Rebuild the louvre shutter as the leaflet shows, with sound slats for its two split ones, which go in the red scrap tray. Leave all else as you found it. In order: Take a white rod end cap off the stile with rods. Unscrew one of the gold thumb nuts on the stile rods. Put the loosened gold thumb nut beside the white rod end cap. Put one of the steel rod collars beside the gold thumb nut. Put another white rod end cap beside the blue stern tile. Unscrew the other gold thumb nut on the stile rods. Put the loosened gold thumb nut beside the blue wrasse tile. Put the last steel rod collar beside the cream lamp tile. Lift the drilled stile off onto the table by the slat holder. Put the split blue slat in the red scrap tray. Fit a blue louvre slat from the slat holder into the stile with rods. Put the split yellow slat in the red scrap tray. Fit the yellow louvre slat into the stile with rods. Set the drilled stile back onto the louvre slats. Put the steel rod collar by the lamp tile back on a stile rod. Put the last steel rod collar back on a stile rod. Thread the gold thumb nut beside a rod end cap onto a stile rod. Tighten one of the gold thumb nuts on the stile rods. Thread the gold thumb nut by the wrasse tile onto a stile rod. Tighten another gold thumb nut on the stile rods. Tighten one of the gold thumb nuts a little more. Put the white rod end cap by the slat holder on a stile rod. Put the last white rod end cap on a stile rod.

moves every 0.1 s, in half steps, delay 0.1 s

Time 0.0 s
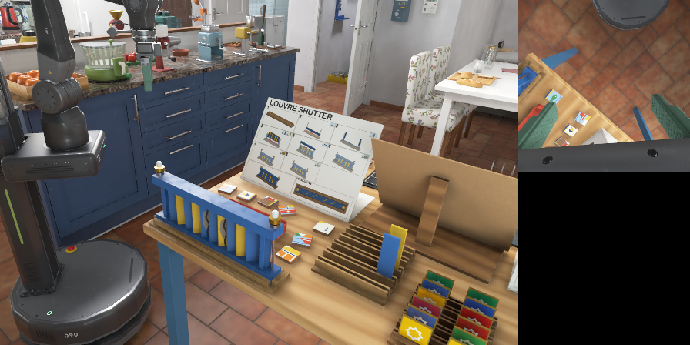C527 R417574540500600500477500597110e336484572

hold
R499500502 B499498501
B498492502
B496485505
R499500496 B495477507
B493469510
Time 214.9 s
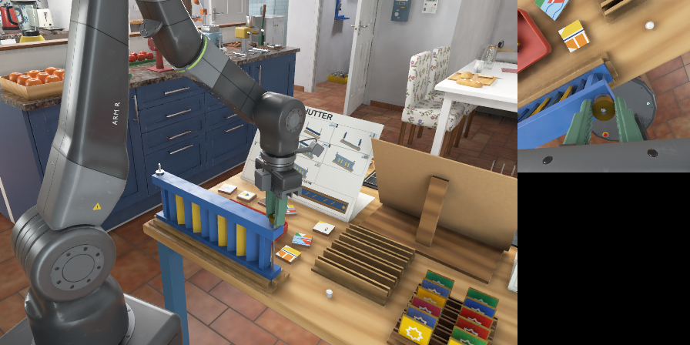C527 R512615422500600500537500407025e455490391

R498498499500616500500
R498498499500618500500
R498498499500618500500
R498498499500618500500
R498498499500618500500
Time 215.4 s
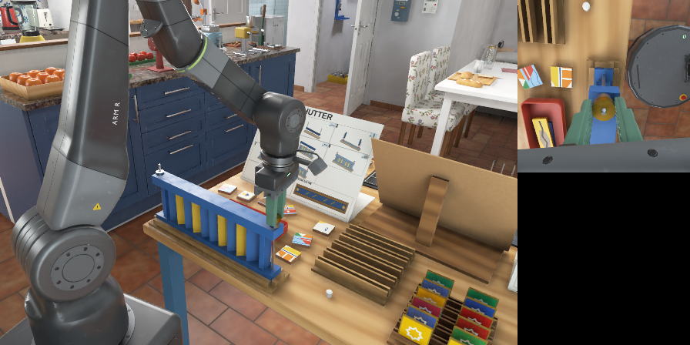C527 R512615422500600500434500425025e455490391

R498498499500618500500
R498498499500618500500
R498498499500618500500
R498498499500618500500
R498498499500616500500
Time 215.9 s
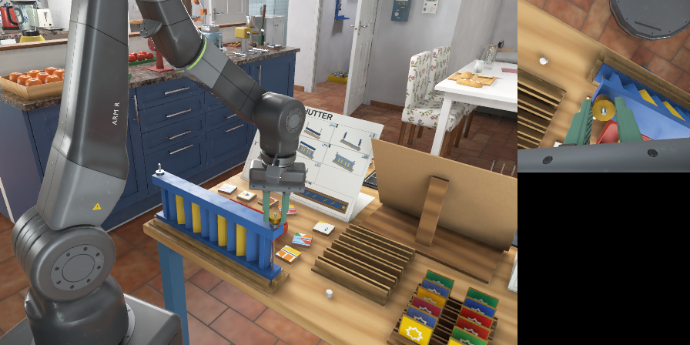C527 R511615422500600500404500528025e455490390

R498498499500616500500
R498498499500618500500
R498498499500618500500
R500498500500618500500
R500498500500618500500
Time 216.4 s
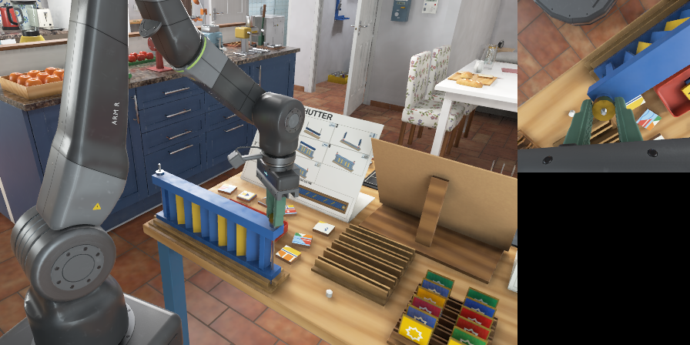C527 R511615422500600500494500600025e455490391

R499498498500618500500
R499498498500618500500
R499498498500618500500
R500498500500618500500
R499498498500618500500
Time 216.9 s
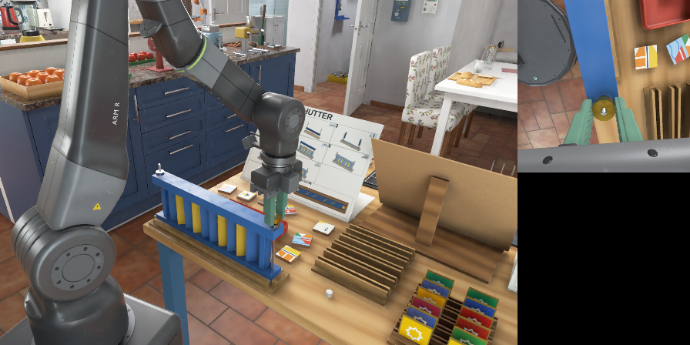C527 R511615422500600500582500557025e455490391

R499498498500618500500
R499498498500618500500
R498498499500616500500
R498498499500590500500
R498498499500544500500
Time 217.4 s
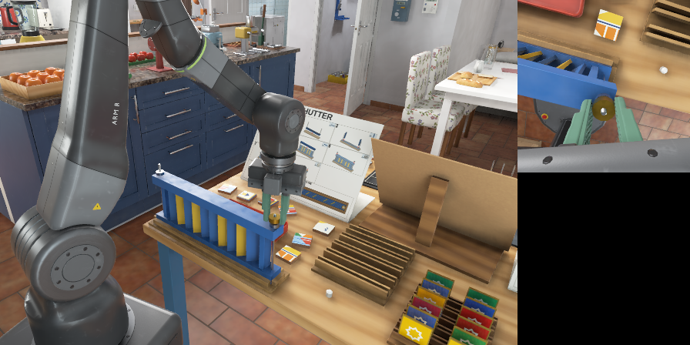C527 R511615422500600500589500454025e455490390

hold
hold
R498498499500500500510
R498498499500500500509
hold
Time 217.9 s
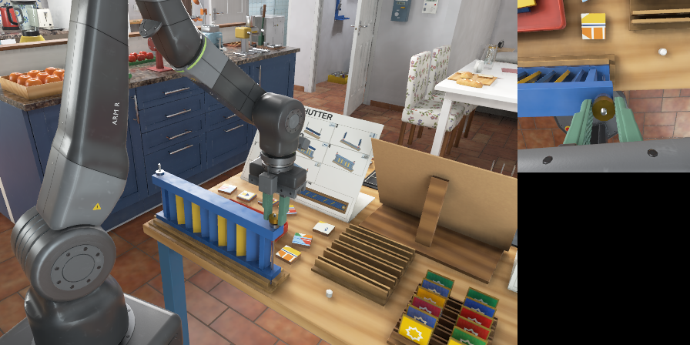C527 R511615422500600500583500444027e455490390

hold
R498500499500490500500
R498500499500450500500
R498498499500406500500
R498498499500386500500
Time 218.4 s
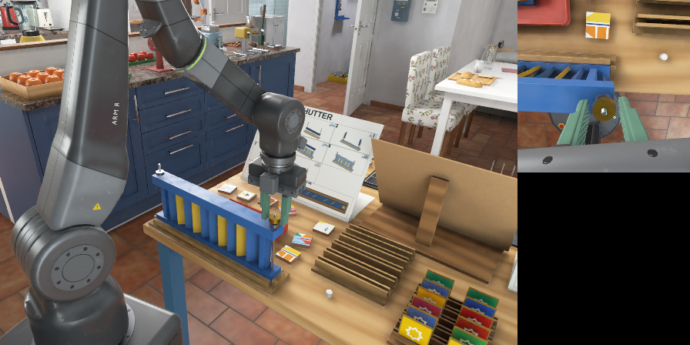C527 R511615422500600500595500468034e455490390

R498500499500382500500
R501500498500382500500
R501498498500384500500
R498498499500384500500
R498498499500382500500
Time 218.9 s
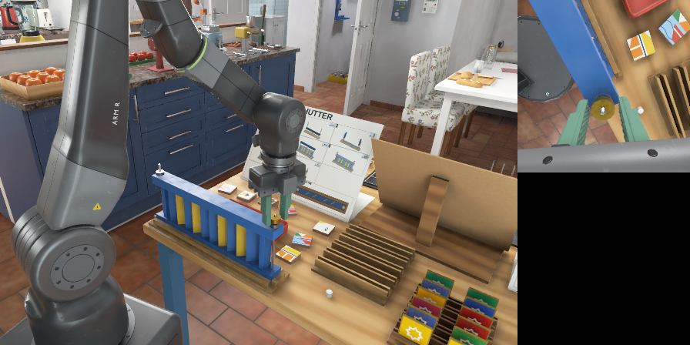C527 R512615422500600500570500571034e455490391

R498500499500382500500
R498500499500382500500
R498500499500382500500
R498498499500382500500
R498498499500382500500
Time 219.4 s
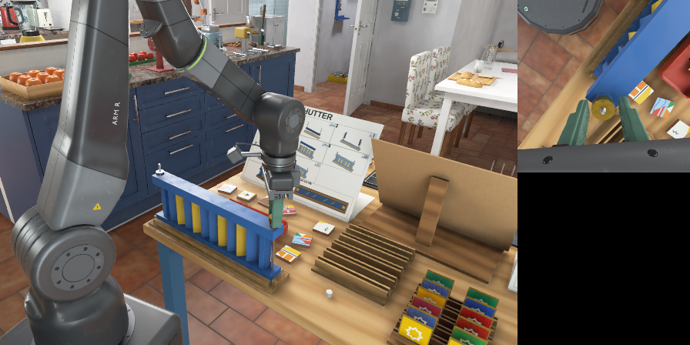C527 R511615422500600500466500594034e455490391

R498498499500382500500
R498500499500384500500
R498500499500384500500
R498500499500382500500
R499498498500382500500
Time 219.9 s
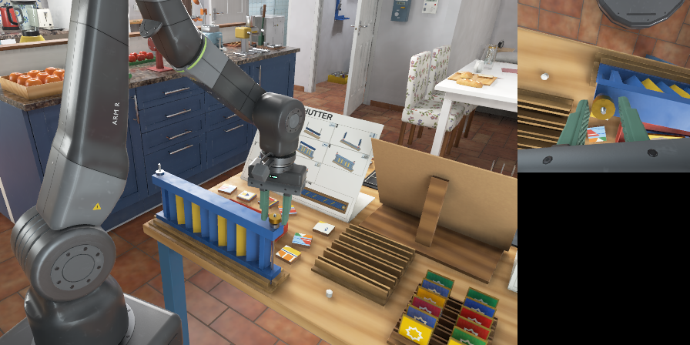C527 R511615422500600500401500510034e455490391

R501498498500382500500
R500498500500382500500
R498500499500382500500
R498500499500384500500
R498498499500384500500
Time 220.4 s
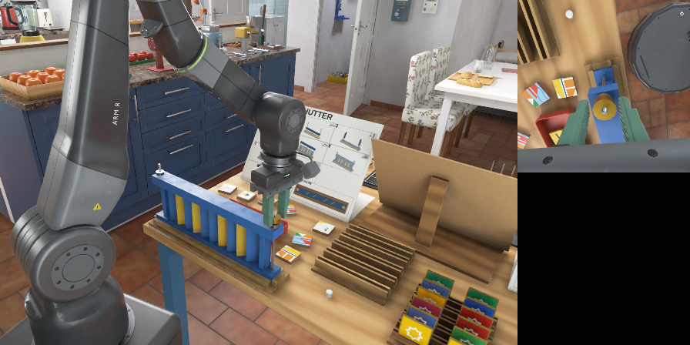C527 R511615422500600499448499414034e455490391

R498498499502382501500
R498498499502382501500
R498500499500390500500
R498500499501432498500
hold
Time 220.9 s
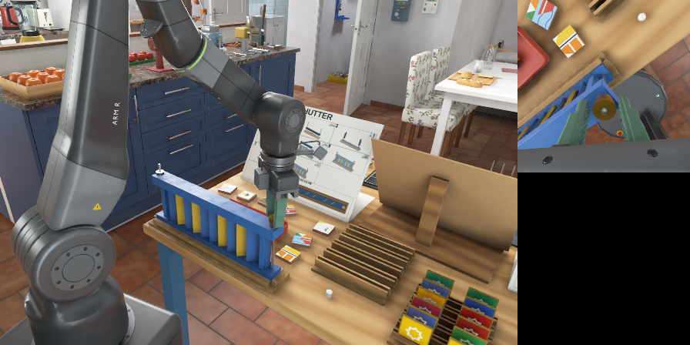C527 R511615422500600500548500413034e455490391

R499498498500498500500
hold
R500500500500500500500
R498500499500500500466
R498498499
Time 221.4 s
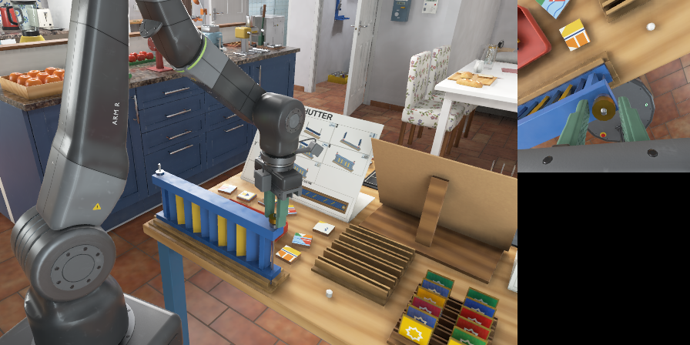C527 R511615422500600500552500415034e455490391

hold
hold
hold
hold
R498500499500508500500
R498500499500550500500
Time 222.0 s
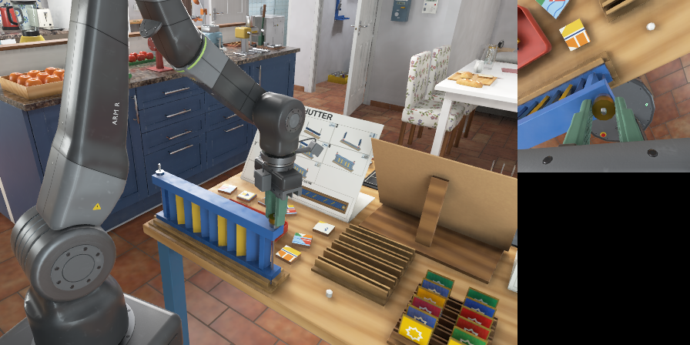C527 R511615422500600500551500414026e455490391

R498500499500594500500
R498500499500614500500
R498500499500618500500
R498500499500618500500
R498500499500618500500
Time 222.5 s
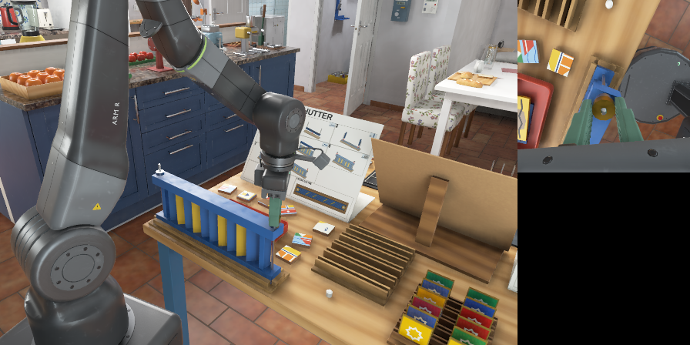C527 R511615422500600500452500412026e455490390

R498500499500618500500
R498500499500616500500
R498500499500616500500
R499500502500618500500
R499500502500618500500
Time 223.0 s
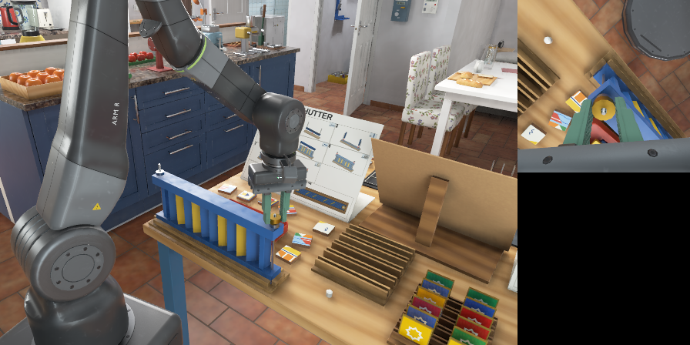C527 R511615422500600500400500494026e455490390

R498500499500618500500
R498500499500618500500
R498500499500618500500
R500500500500618500500
R500500500500618500500
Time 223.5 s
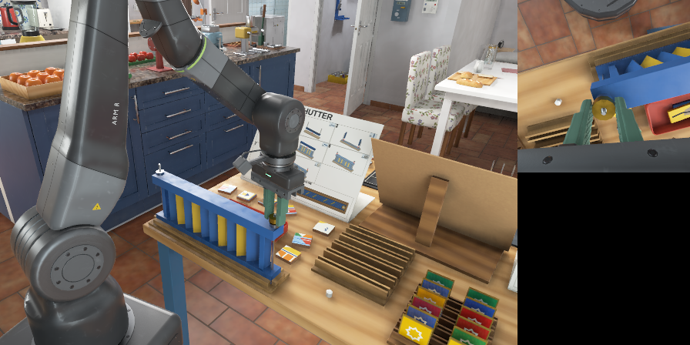C527 R511615422500600500452500588026e455490391

R500500500500618500500
R498500499500618500500
R498500499500618500500
R498500499500616500500
R498500499500616500500
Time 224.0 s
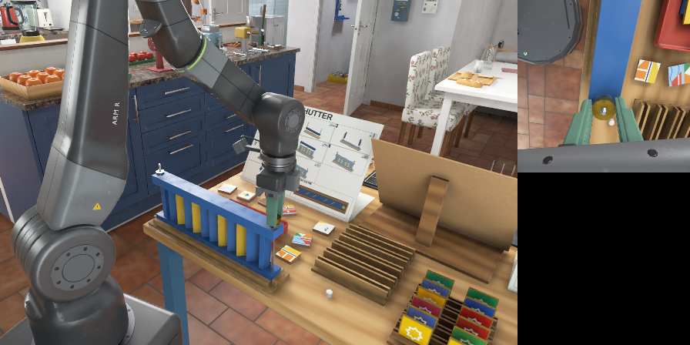C527 R511615422500600500558500581026e455490391

R498500499500618500500
R498500499500618500500
R498500499500618500500
R498500499500618500500
R498500499500610500500
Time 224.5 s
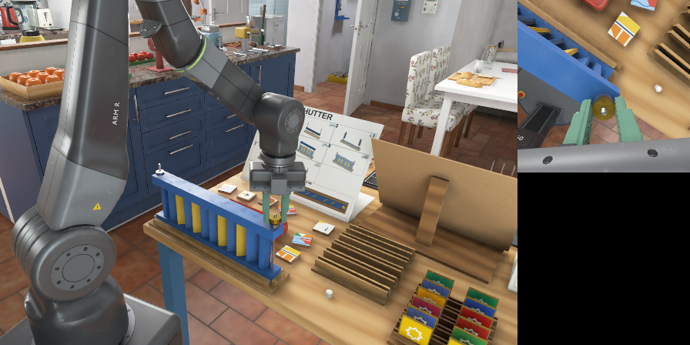C527 R511615422500600500598500483026e455490391

R498500499500568500500
R498500499500524500500
hold
hold
R498500499500498500510
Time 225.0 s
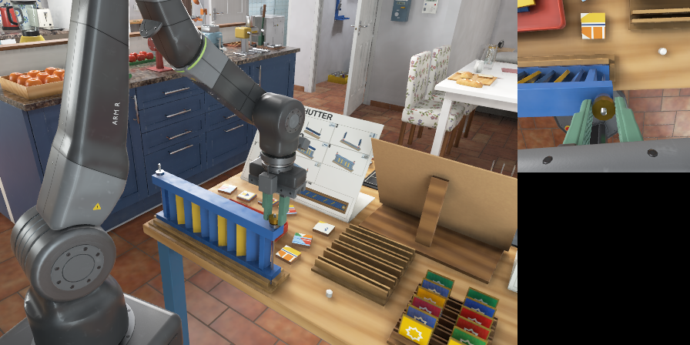C527 R511615422500600500583500444026e455490391

R498500499500498500508
R498500499500500500500
hold
hold
hold
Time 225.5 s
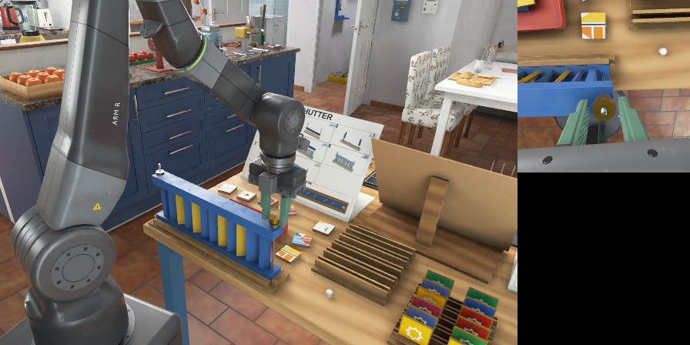C527 R511615422500600500583500444034e455490391

R500498500500492500500
R500498500500450500500
R498498499500406500500
R498500499500386500500
R498500499500384500500
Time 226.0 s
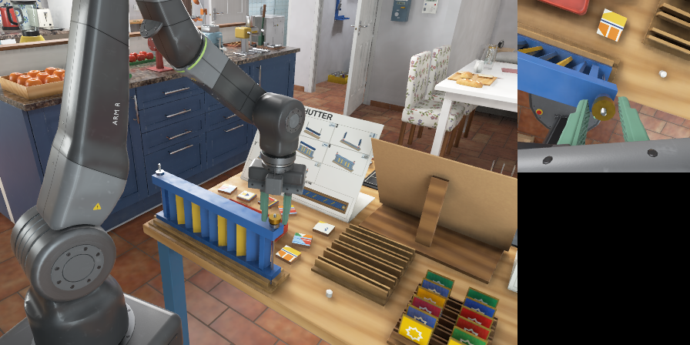C527 R511615422500600500600500501034e455490391

R499498498500384500500
R499498498502382501500
R498500499500382500500
R498500499500382500500
R498498499500382500500
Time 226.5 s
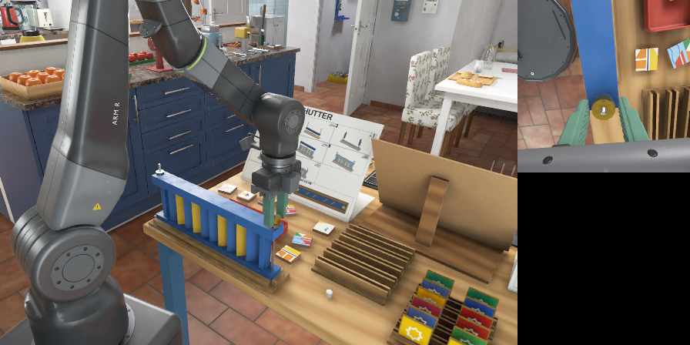C527 R511615422500600500543500590034e455490391

R500498500500384500500
R498500499500384500500
R498500499500382500500
R498498499500382500500
R498498499500384500500
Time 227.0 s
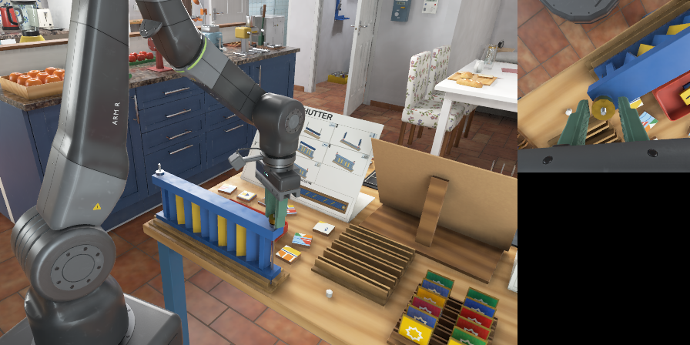C527 R511615422500600500437500578034e455490391

R498500499500384500500
R498500499500382500500
R500498500500382500500
R501498498500384500500
R499500498501384498500
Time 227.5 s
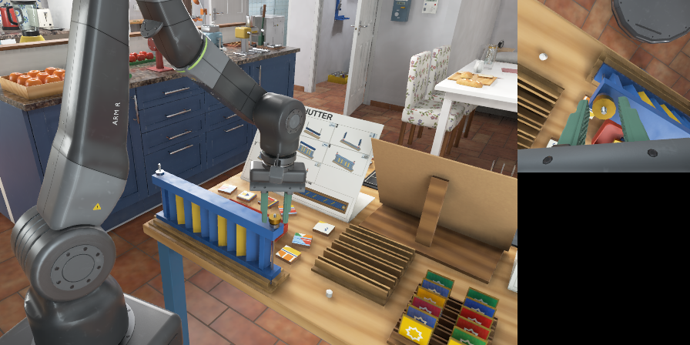C527 R512615422499600500406500467034e455490391

R498500499501390498500
R498498499500432500500
R498498499500476500500
hold
hold
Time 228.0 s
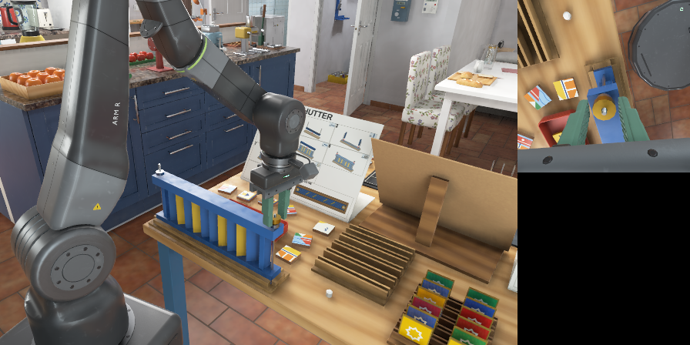C527 R511615422500600500428500431034e455490391

R498500499500502500466
hold
hold
hold
hold
hold
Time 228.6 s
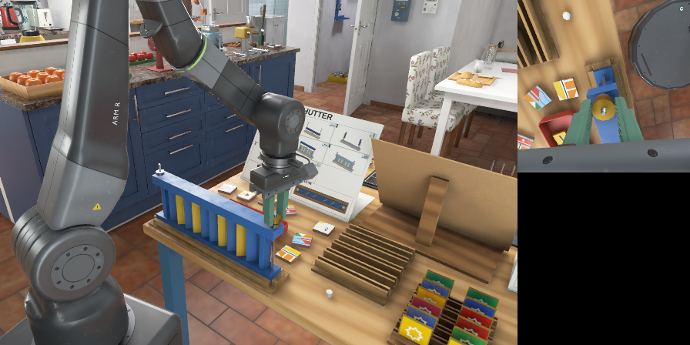C527 R511615422500600500427500432026e455490391

R498498499500508500500
R498498499500550500500
R498498499500594500500
R498498499500612500500
R500498500500616500500
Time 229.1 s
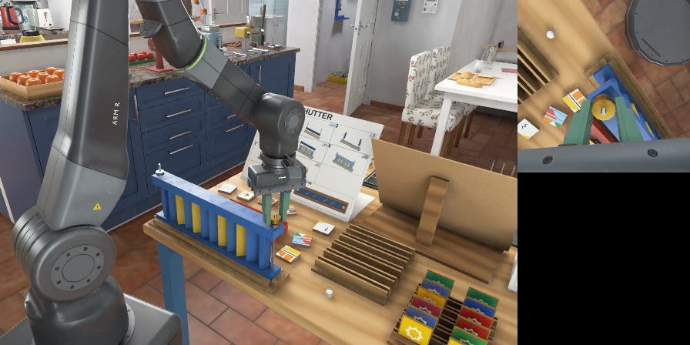C527 R511615422500600500401500484026e455490391

R498498499500618500500
R498498499500618500500
R498498499500618500500
R498498499500618500500
R498498499500616500500
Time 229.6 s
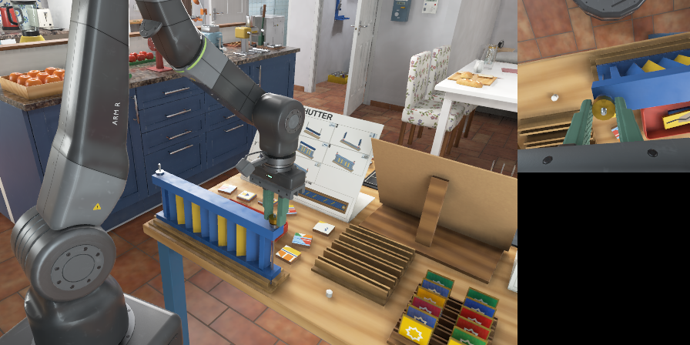C527 R511615422500600500452500588026e455490391

R498498499500616500500
R498498499500618500500
R498498499500618500500
R498498499500618500500
R498498499500618500500
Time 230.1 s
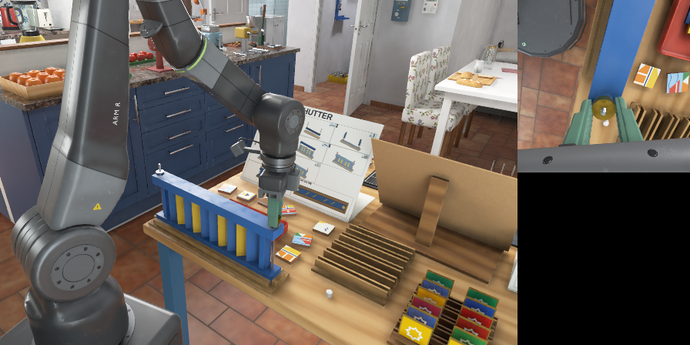C527 R511616422500600499559500581026e455490391

R498498499500618500500
R498498499500616500500
R498498499500616500500
R498498499500618500500
R498498499501618498500
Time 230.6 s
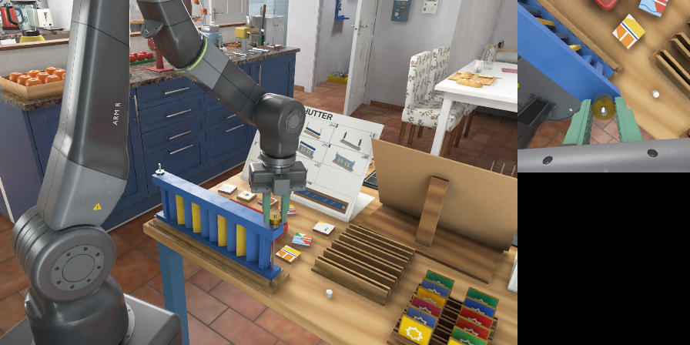C527 R511616422500600500600500494026e455490391

R498498499501610498500
R498498499500568500500
hold
hold
R498498499500500500500
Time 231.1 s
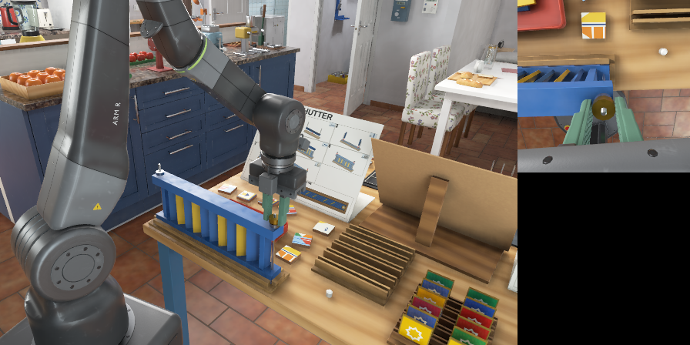C527 R511616422500600500583500444026e455490391

hold
R498498499500500500514
hold
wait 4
R500496500
R498480499
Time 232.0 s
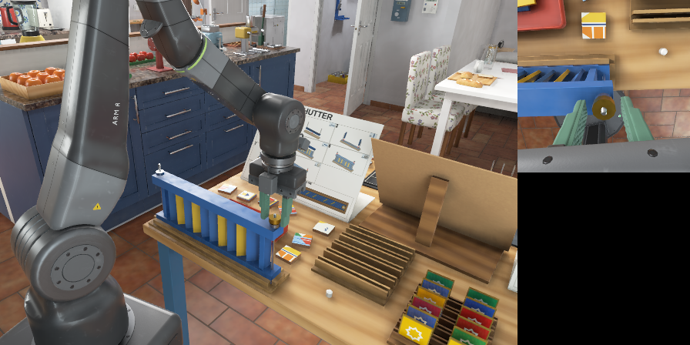C527 R512615422500600500583500444040e455490391

R498458499500496500500
R494436507500472500500
R487424519500446500500
R477432539500422500500
R468446556500406500500
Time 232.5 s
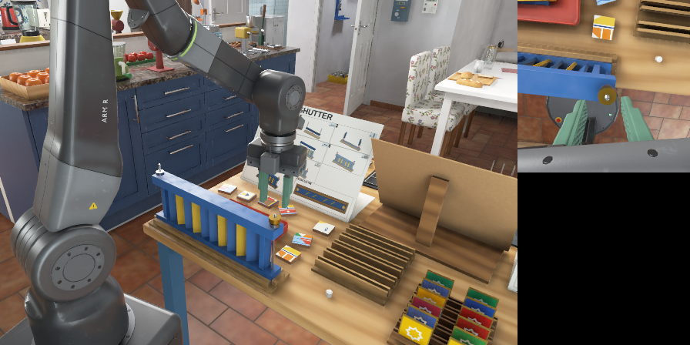C527 R510601425500600500596500471040e446487384

R464466565500400500500
R463484567500398500500
R464498565499398502500
R467504561501398502500
R468508558502398501500
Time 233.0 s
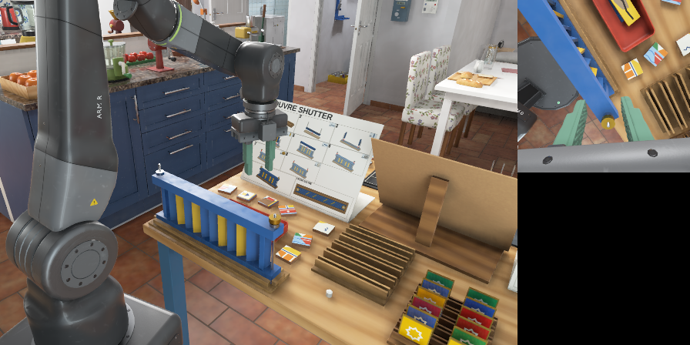C527 R500595443500600499579500562040e444488389

R468512556502398501500
R469516554500398500500
R469516552500400500500
R472518548502400501500
R473520547501398502500
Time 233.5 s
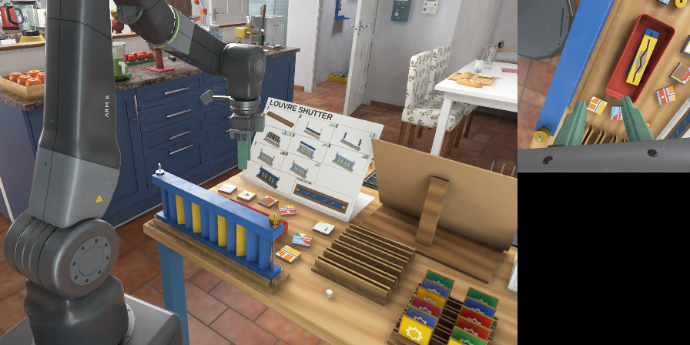C527 R492599458500600500493500600040e444490398

R473522547500398500500
R473522547500398500500
R473524545500398500500
R473524545502398501500
R473526545502398501500
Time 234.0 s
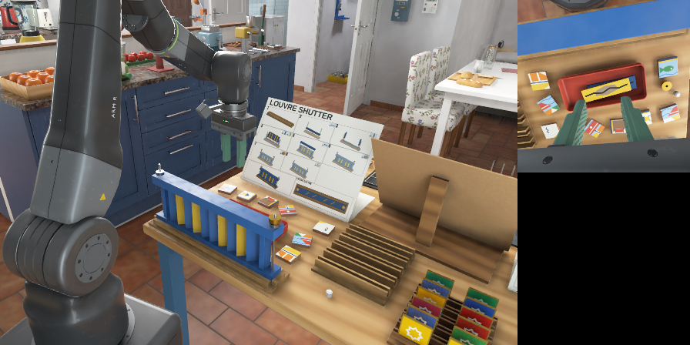C527 R485605471500600499413500550040e444494409

R476528543500398500500
R476530543500398500500
R474532543500398500500
R474534543502398501500
R476536541502400501500
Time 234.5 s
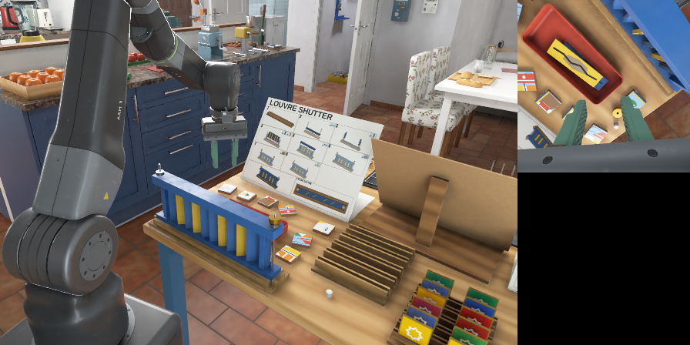C527 R478614484500600499411500455040e443500420

R476536541502400501500
R476540541500398500500
R476546543500398500500
R476552543500398500500
R476556541502398501500
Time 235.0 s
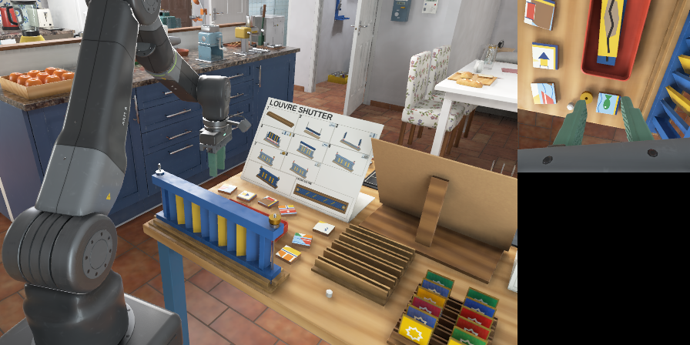C527 R471626496500600499486499401040e442509434

R477564537502398501500
R481574532502402501500
R484578529502410501500
R489564518502430501500
R494546509502454501500
